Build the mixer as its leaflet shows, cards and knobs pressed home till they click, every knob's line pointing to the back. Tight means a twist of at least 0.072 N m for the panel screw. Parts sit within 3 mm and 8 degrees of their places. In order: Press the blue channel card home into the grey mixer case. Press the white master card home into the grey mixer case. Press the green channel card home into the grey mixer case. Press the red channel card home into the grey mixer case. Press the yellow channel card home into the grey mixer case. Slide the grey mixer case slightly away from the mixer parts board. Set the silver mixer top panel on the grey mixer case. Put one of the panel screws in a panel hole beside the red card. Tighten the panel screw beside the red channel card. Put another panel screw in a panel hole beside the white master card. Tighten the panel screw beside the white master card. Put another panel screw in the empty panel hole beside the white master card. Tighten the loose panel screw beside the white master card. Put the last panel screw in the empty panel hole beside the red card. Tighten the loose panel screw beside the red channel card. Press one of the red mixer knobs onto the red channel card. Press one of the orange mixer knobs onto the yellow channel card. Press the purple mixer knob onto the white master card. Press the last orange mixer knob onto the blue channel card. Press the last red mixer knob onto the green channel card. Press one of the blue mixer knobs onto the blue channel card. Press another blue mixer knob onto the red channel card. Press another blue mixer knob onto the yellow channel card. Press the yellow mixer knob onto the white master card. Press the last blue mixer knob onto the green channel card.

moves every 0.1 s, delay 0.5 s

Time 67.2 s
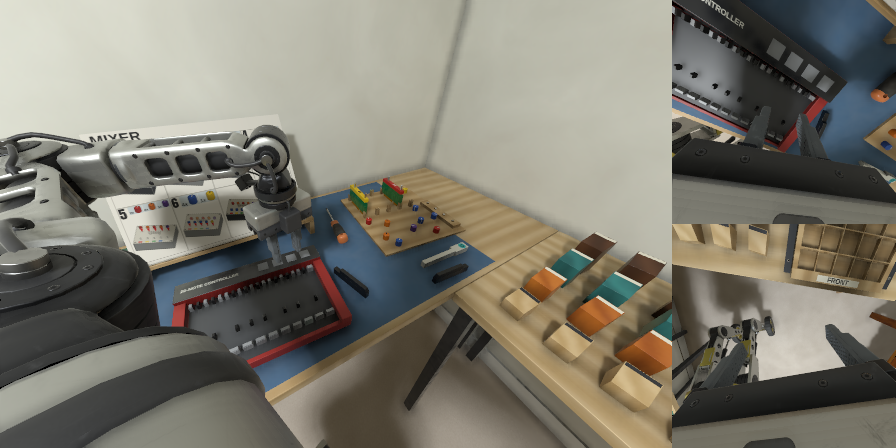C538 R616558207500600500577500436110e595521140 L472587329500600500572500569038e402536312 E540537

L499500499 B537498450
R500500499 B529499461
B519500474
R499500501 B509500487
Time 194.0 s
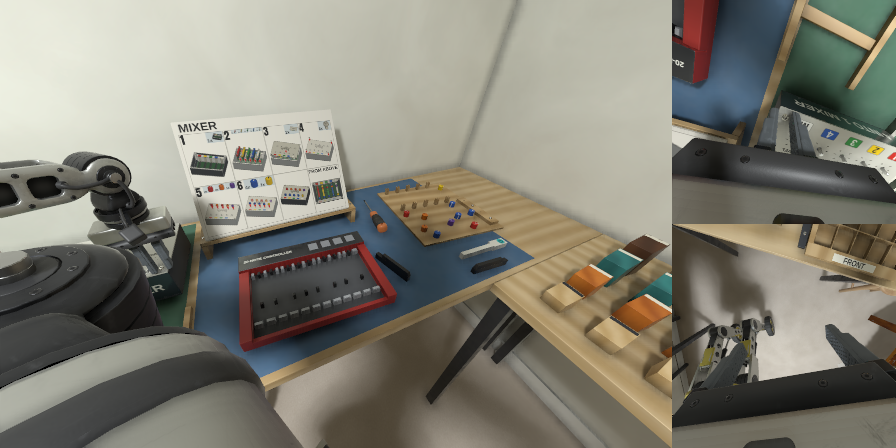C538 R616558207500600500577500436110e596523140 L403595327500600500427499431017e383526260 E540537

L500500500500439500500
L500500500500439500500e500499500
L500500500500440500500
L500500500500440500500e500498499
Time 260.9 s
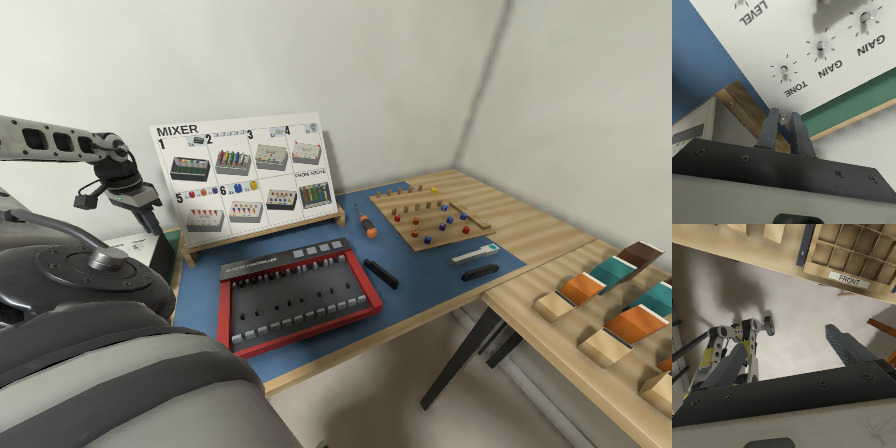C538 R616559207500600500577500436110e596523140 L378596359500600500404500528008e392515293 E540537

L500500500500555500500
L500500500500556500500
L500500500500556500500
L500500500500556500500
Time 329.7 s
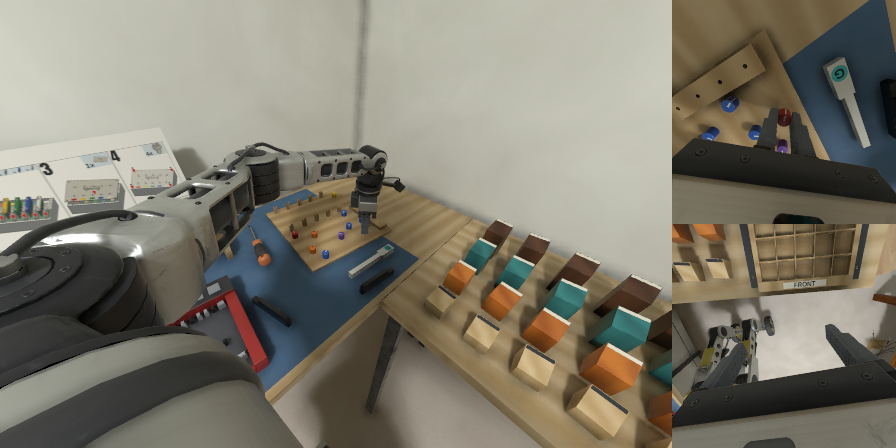C538 R616559207500600500577500436110e595522140 L519605378500600500498500400018e461543335 E540537

L449497461499471500500
L447500458499472500500
L447502457499473501500
L446502458499473501500
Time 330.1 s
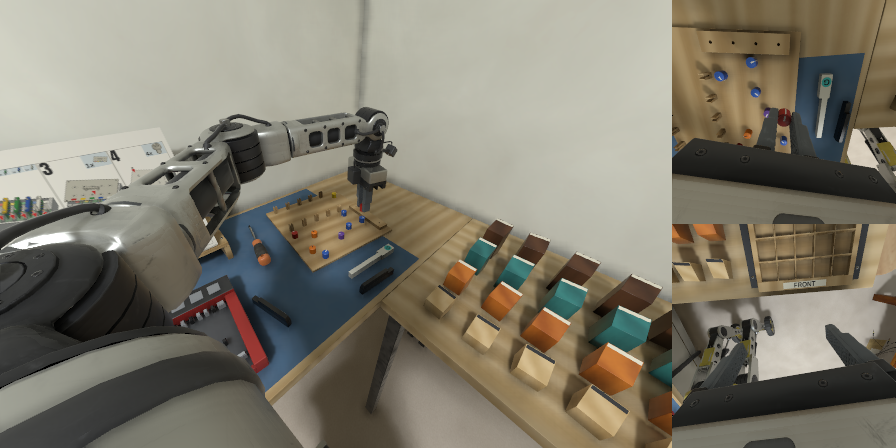C538 R616559207500600500577500436110e595522140 L515586375501600501548501412018e455535335 E540537

L446501458499473500500
L447501458499473500500
L447501458499473500500
L447501458499474500500
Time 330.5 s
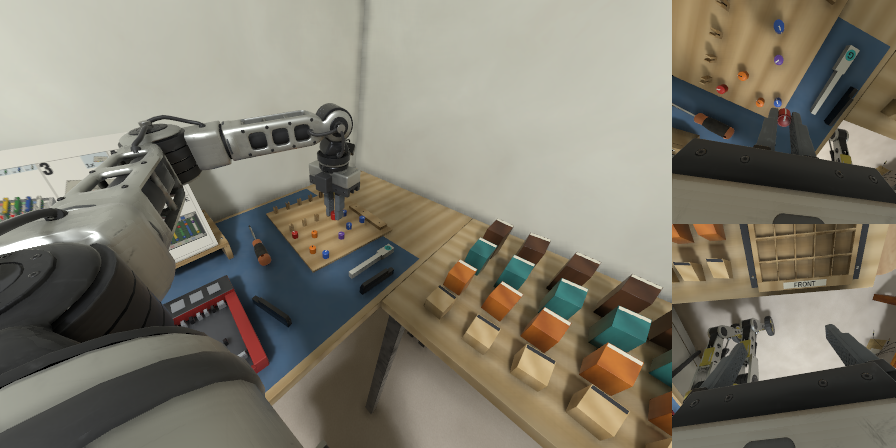C538 R616559207500600500577500436110e595522140 L493584358501600501580500441018e430535331 E540537

Re500500500 L449501460499475500500e459504442
L453500462499476501500e465505440
L464501470499481500500e477505449
L475501480499487500500e486503463
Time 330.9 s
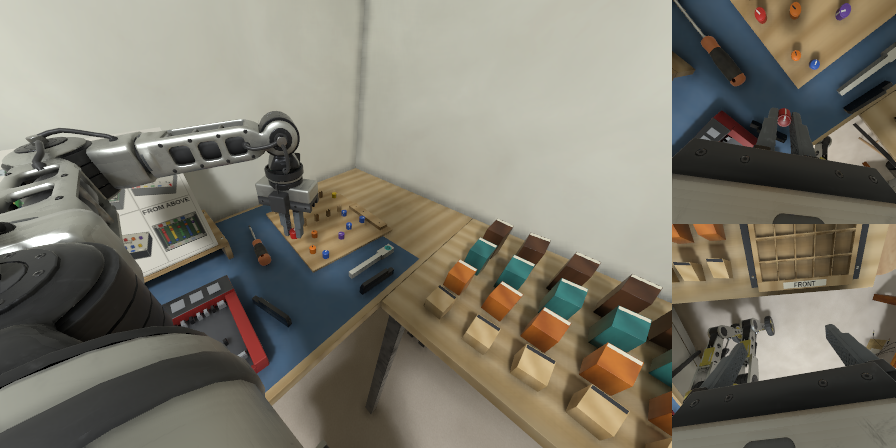C538 R616559207500600500577500436110e595522140 L468584338500600501598500481018e401536311 E540537

L487501491
L495500497500498501500
hold
hold
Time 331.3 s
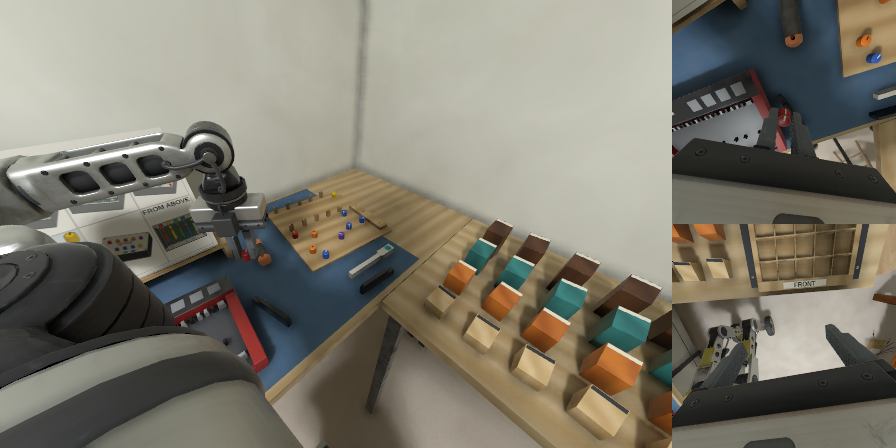C538 R616559207500600500577500436110e596522140 L449585323500600501599499515018e386537287 E540537

hold
B494500507
B483500519
B470499534
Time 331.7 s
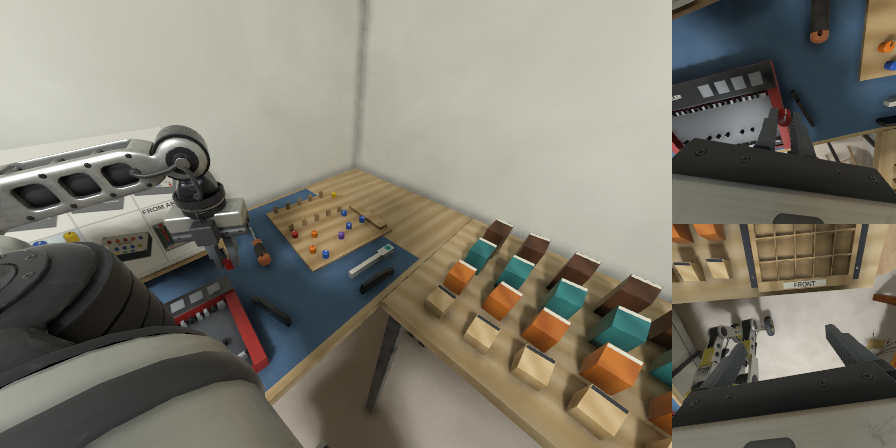C538 R616559207500600500577500436110e595522140 L445584320500600500598500521018e385538281 E540537

R498499499 B458498546
L498500499 B448497557
R500500500 B441497565
B437496571
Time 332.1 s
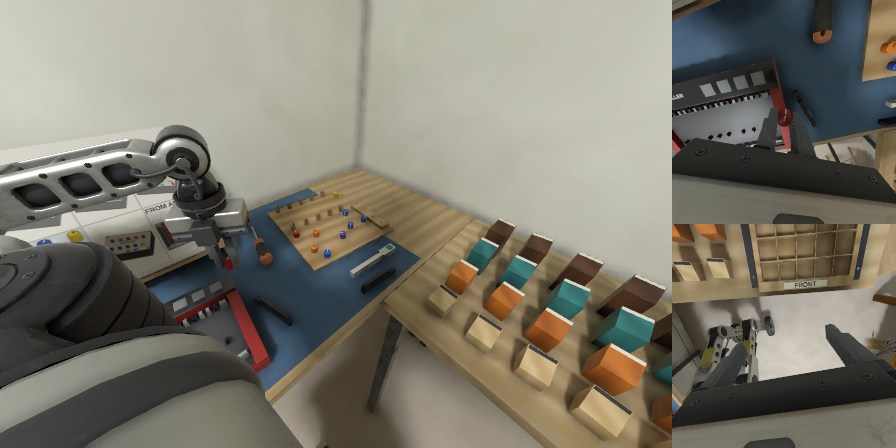C538 R616559207500600500577500436110e595522139 L445585320499600500598500521018e385537283 E540537

B436496572
R500500500 B438496570
B442496565
B449497558
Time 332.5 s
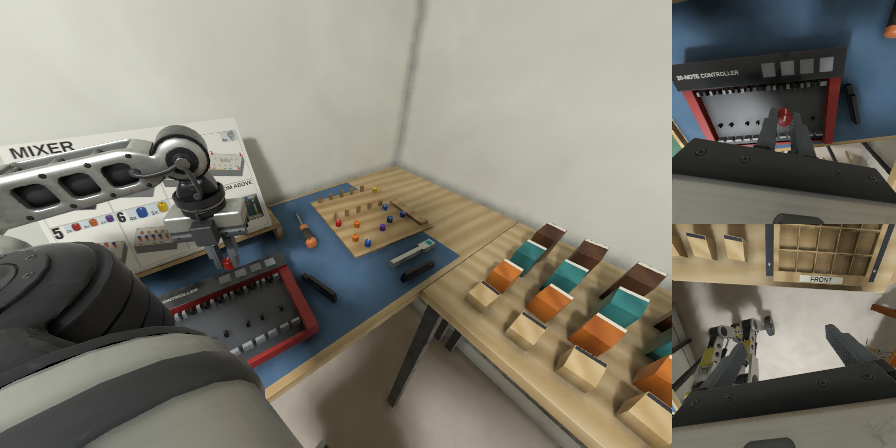C538 R616559207500600500577500436110e596523140 L445585320500600500598500521018e388537286 E540537

B459498547
B470499534
L502500501 B483499520
R501500500
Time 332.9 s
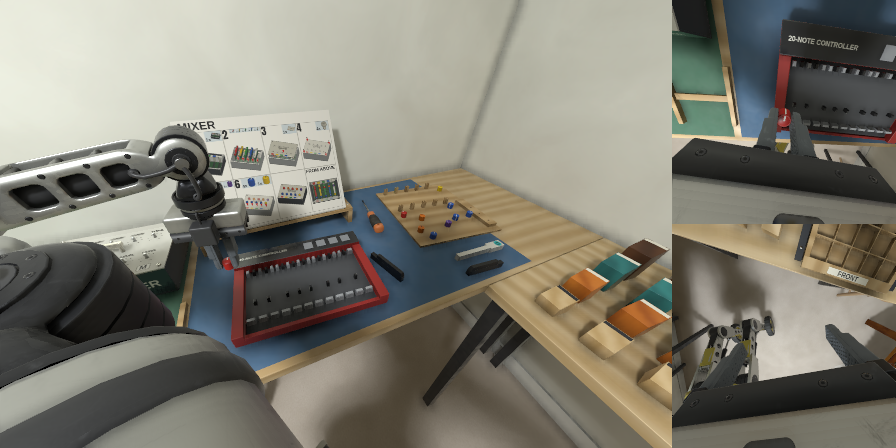C538 R616559207500600500577500436110e596523140 L445585320500600500598500521018e388538286 E540537

L502500501
R501501500
hold
hold
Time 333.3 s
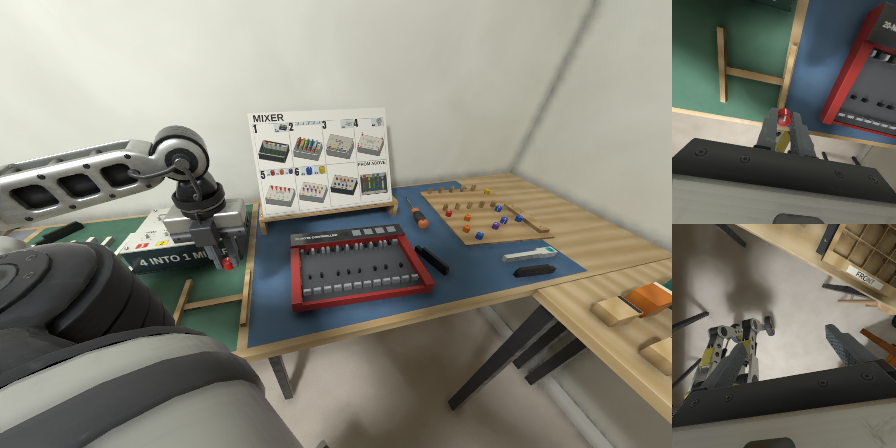C538 R616559207500600500577500436110e596523141 L445585320500600501598500521018e386538283 E540537

hold
L491500507
L480500516
L467500526
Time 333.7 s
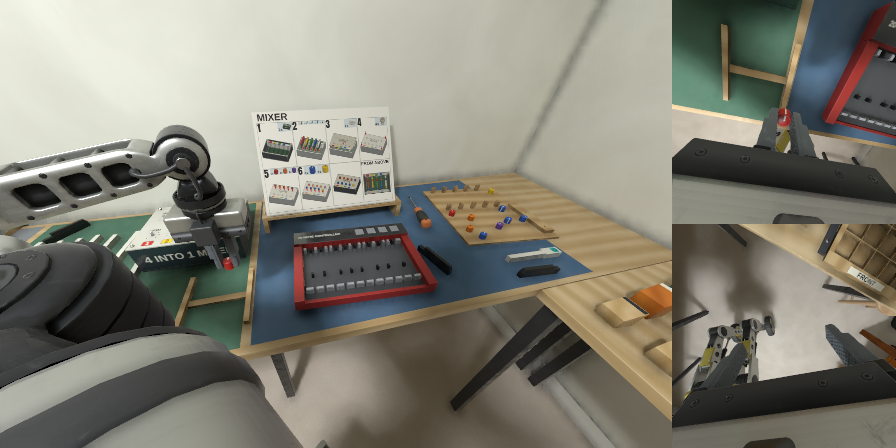C538 R616559207500600500577500436110e596522140 L445584320500600500598500521018e385537282 E540537

L459501533e498501491
L453501537e499502495
L450500538e500502500
L449500539e501498506
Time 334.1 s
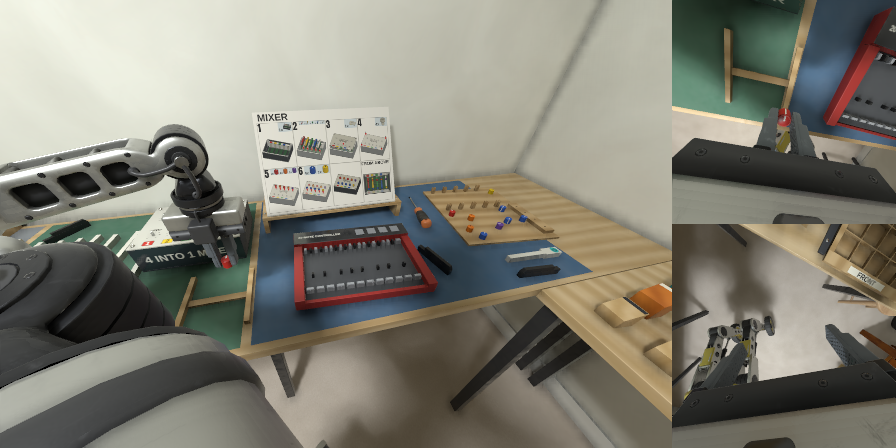C538 R616559207500600500577500436110e595522140 L443584322500600500598500521018e384537281 E540537

L450501540e503497512
L450501540e505499518
L450501540e507499523
L450500540e510499528
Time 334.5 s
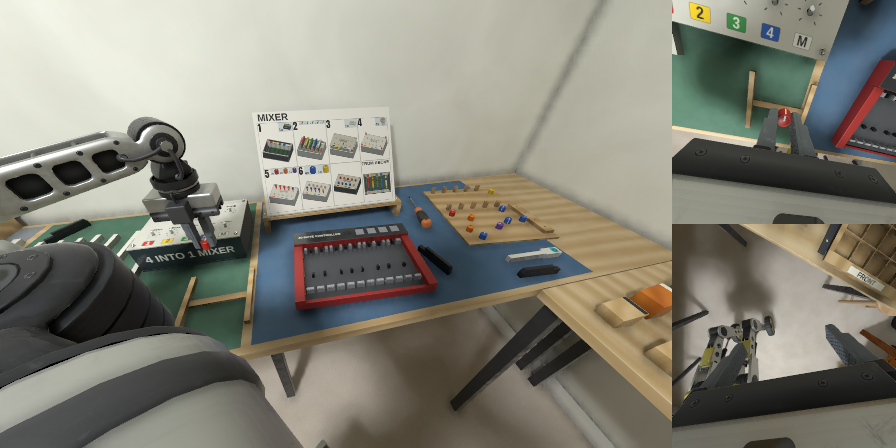C538 R616559207500600500577500436110e595522140 L422585338500600500598500521018e384538277 E540537

L451500540e513498533
L454501537e516498535
L459501533
L468500526
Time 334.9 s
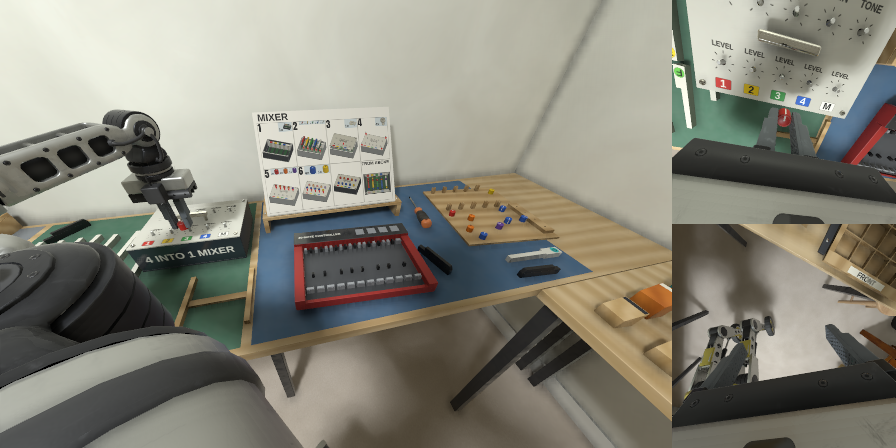C538 R616559207500600500577500436110e595522140 L403585353500600500598500521018e385537282 E540537

L478500519
L489500511
hold
hold
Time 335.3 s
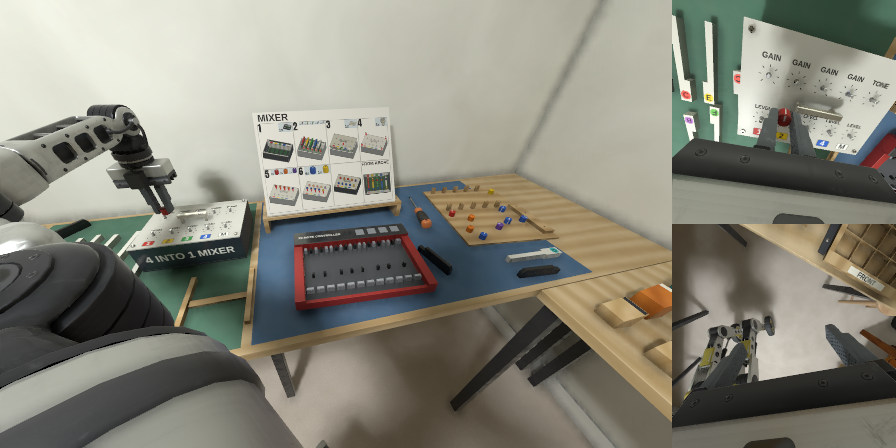C538 R616559207500600500577500436110e595522140 L383585368501600500598499521018e390536295 E540537

L500500500
hold
L500506500
L501514501500501500500
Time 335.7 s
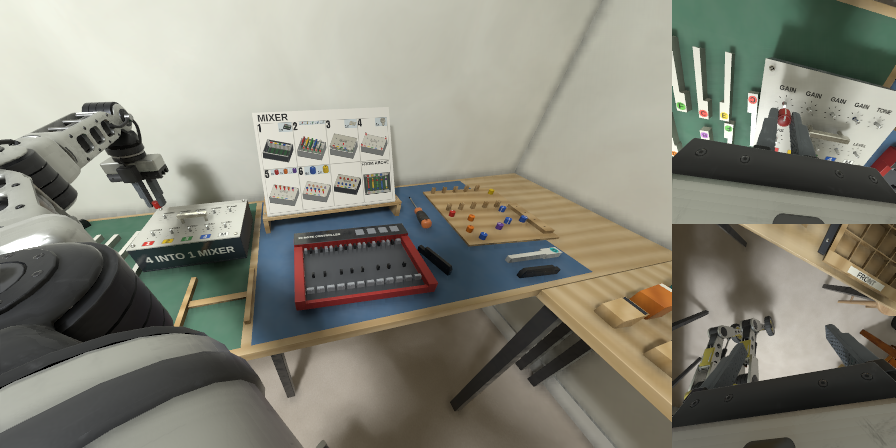C538 R616559207500600500577500436110e595522140 L375585375500600500598500521018e397536307 E540537

L501518500
L501516500
L500514500
L500513500
L500513500
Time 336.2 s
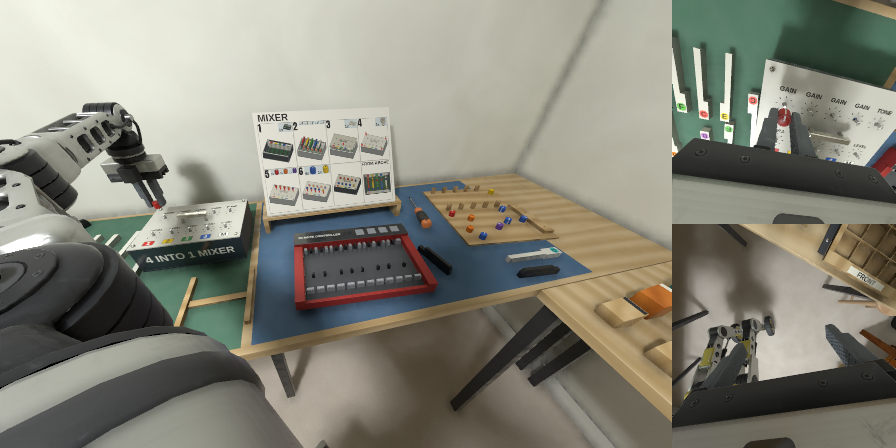C538 R616559207500600500577500436110e595522140 L375586375500600500598500521018e397536307 E540537

L500514500
L499515500
L499515500
hold
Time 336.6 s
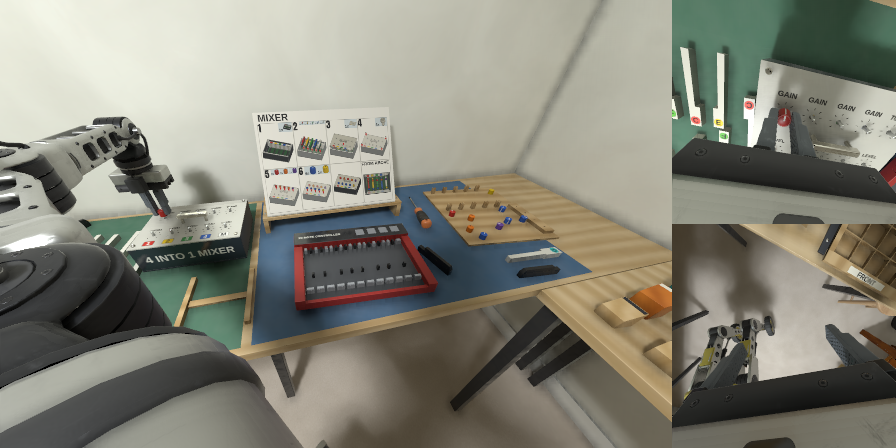C538 R616559207500600500577500436110e595522140 L375593375500600500598500520018e397536306 E540537

hold
L499505501
L499499501
L499498501
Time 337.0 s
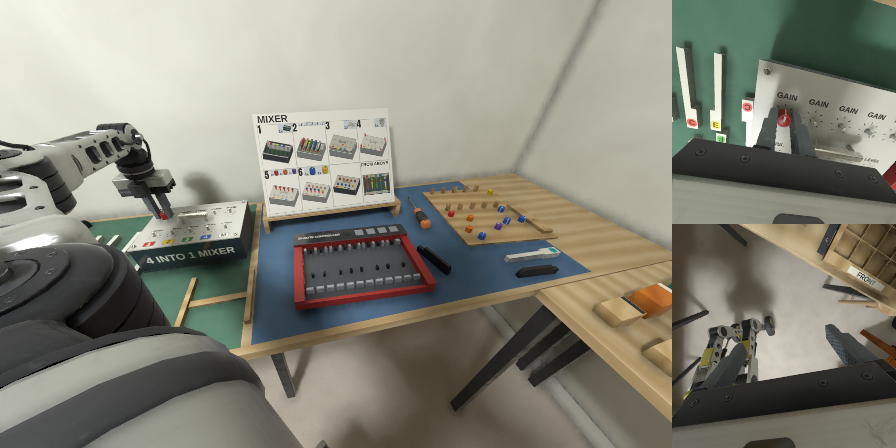C537 R616560207500600500577500436110e595522141 L375595376500600502598500520019e397536307 E540537

L500497501500500500512
hold
L500498500
hold
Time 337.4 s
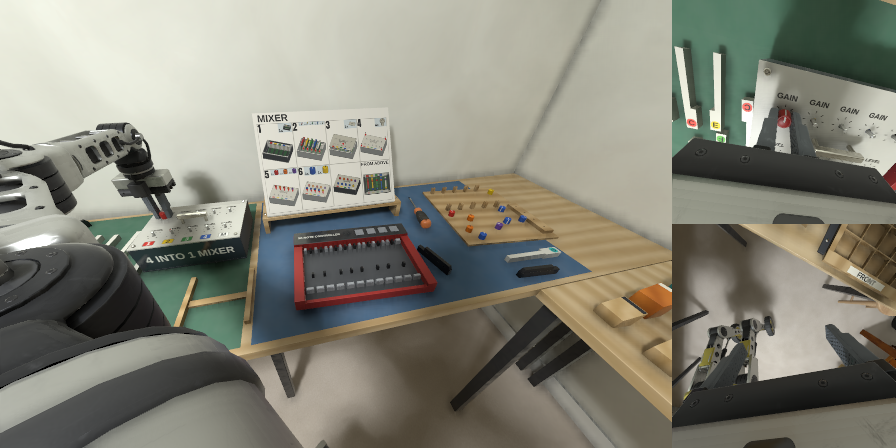C538 R616559207500600500577500436110e595522140 L375595375500600500598500520018e397536307 E540537

L500498500
L500488500
L503478499500501500500
L517481492500504500500
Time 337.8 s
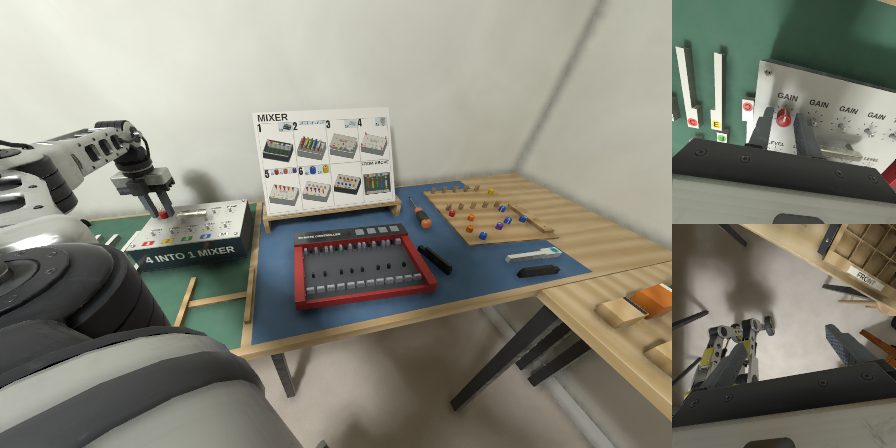C538 R616559207500600500577500436110e595522140 L375594375500600500598500520030e397536307 E540537

L531490484500507500500e481501475
L541496478499509500500e481503471
L551498474499511500500e484503472
L558500471500512499500e487501475
L560501469500513499500e491501480
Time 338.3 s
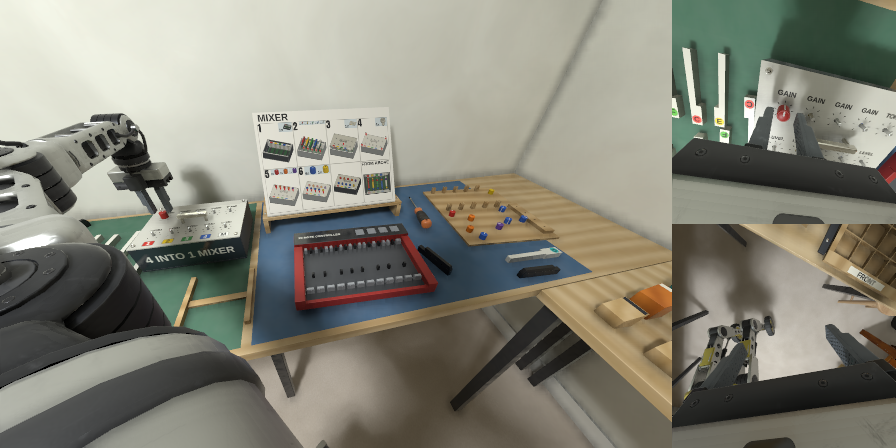C538 R616559207500600500577500436110e595522140 L376590375500600500598500519030e397536306 E540537

L560501468499513499500e495501487
L561501469499513500500e497500494
L562500470499514499500e501500502
L563500473499514499500e504500510
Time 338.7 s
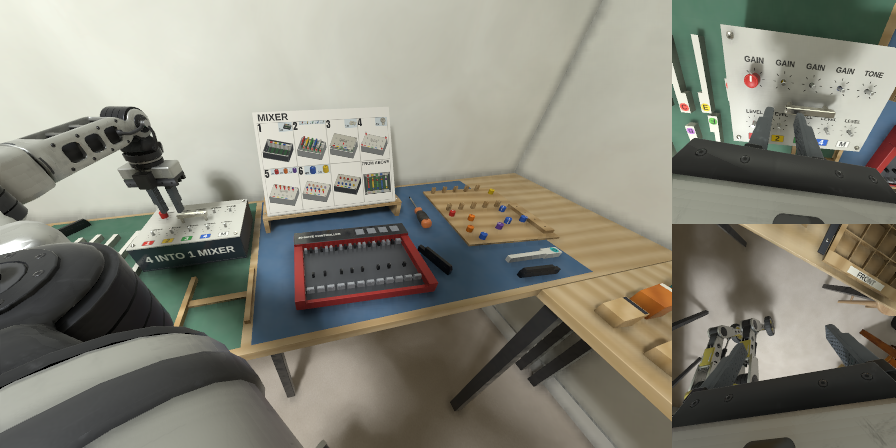C538 R616559207500600500577500436110e596522140 L395586365499600500600501504030e389536292 E540537

L564501478499514499500e509500521
L566501485499515499500e516500532
L567501492499516499500
L567501500499516500500
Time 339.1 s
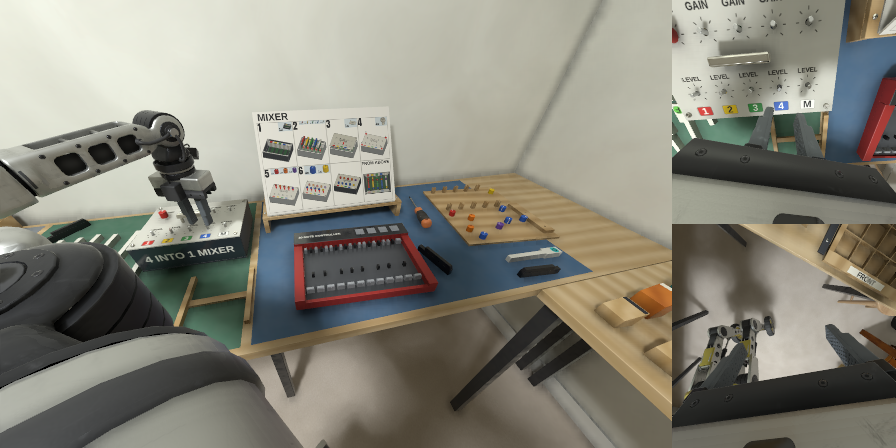C538 R616559207500600500577500436110e596522140 L421586352499600501599501485030e387536289 E540537

L566501507500515500500
L565500514500515499500
L564499518500516499500
L564500519500516500500e555498539
